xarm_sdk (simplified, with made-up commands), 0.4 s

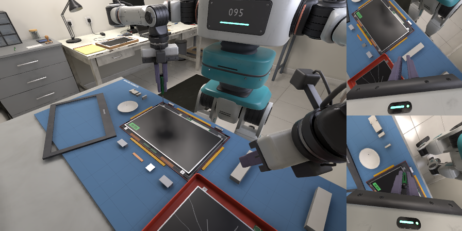R 320 -190 100, 0 0 -100, -72 69 0, 13. L 493 212 119, -30 -40 -87, -80 60 0, 16. Base. Camera 793 226 443, -63 -48 -61, -59 80 -2
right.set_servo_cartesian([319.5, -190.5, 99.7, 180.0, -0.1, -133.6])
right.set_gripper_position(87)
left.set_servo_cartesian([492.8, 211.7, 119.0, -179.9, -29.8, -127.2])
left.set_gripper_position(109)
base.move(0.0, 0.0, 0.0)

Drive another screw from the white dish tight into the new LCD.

right.set_servo_cartesian([319.4, -190.3, 95.7, 179.9, -0.1, -182.6])
right.set_gripper_position(0)
left.set_servo_cartesian([493.4, 211.6, 118.6, -180.0, -29.8, -127.1])
base.move(0.0, 0.1, 0.0)
